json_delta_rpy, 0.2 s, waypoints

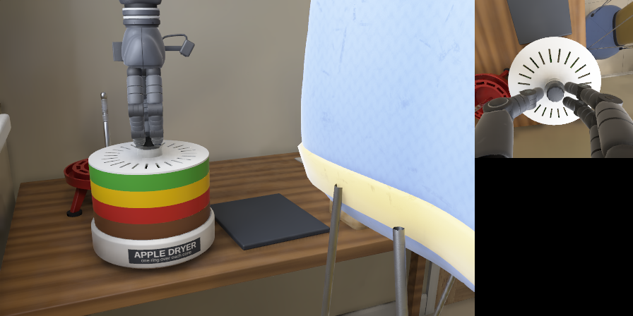R 626 165 218, 0 0 -100, -95 32 0, 35, tips 0 -30 176, 15 28 178, -15 28 178. Base. Camera -141 389 400, 85 -44 -28, -46 -89 0

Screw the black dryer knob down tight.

{"arm": {"position": {"x": -0.5, "y": 1.1, "z": 1.2}, "rotation": {"roll": 0.0, "pitch": 0.0, "yaw": 25.6}, "thumb": {"thumb_x": 0.0, "thumb_y": 0.6, "thumb_z": -0.1}, "index": {"index_x": 0.0, "index_y": 0.1, "index_z": -0.1}, "middle": {"middle_x": 0.0, "middle_y": -0.3, "middle_z": -0.1}}}
